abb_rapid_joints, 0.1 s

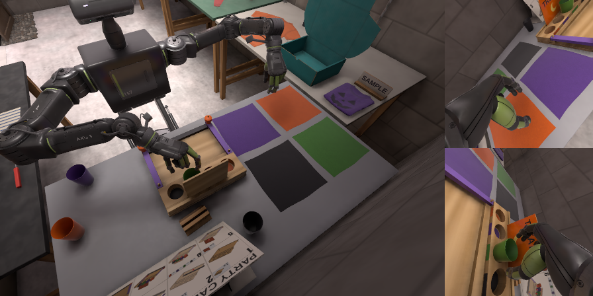R joints 98 33 -88 103 66 -51 14, 547 -6 125, 42 -1 -91, 46 86 21, 72, tips 15 3 124, 24 91 125, 6 91 126, -10 41 66, -22 39 60. L joints 81 97 -59 98 106 -76 -18, 385 497 144, 0 0 -100, -93 36 0, 56, tips 15 -11 125, 24 -82 125, 6 -82 125, -10 -41 66, -21 -39 60. Torso joints 240. Base. Camera 882 -80 725, -46 31 -83, 54 84 1
T_ROB_R: MoveAbsJ [98.1,32.6,-87.6,103.3,65.8,-50.9,14.3], vmax, fine, tool0;
T_ROB_R: g_MoveTo 72.1;
T_ROB_R: Set_thumb [14.9,3.4,124.3];
T_ROB_R: Set_index [24.0,90.6,125.4];
T_ROB_R: Set_middle [6.4,90.6,125.7];
T_ROB_R: Set_ring [-10.2,40.6,66.4];
T_ROB_R: Set_little [-21.5,39.4,59.5];
T_ROB_L: MoveAbsJ [80.5,97.1,-58.7,97.9,106.0,-76.4,-18.3], vmax, fine, tool0;
T_ROB_L: g_MoveTo 56.3;
T_ROB_L: Set_thumb [15.4,-11.0,124.6];
T_ROB_L: Set_index [23.9,-82.1,125.4];
T_ROB_L: Set_middle [6.1,-82.4,125.4];
T_ROB_L: Set_ring [-9.7,-40.5,65.7];
T_ROB_L: Set_little [-21.2,-39.2,59.6];
Set_torso [239.7];
Set_base [0.0,0.0,0.0];

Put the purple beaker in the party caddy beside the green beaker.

T_ROB_R: MoveAbsJ [99.4,38.6,-86.4,110.9,66.5,-53.3,16.2], vmax, fine, tool0;
T_ROB_R: g_MoveTo 78.9;
T_ROB_R: Set_thumb [15.0,-0.3,124.3];
T_ROB_R: Set_index [24.0,93.9,125.4];
T_ROB_R: Set_middle [6.4,94.0,125.6];
T_ROB_R: Set_ring [-10.2,40.6,65.9];
T_ROB_R: Set_little [-20.8,39.5,59.0];
T_ROB_L: g_MoveTo 56.1;
T_ROB_L: Set_thumb [15.5,-11.1,124.7];
T_ROB_L: Set_index [23.8,-82.2,125.4];
T_ROB_L: Set_middle [6.1,-82.6,125.4];
T_ROB_L: Set_ring [-9.7,-40.6,65.9];
T_ROB_L: Set_little [-20.9,-39.2,59.7];
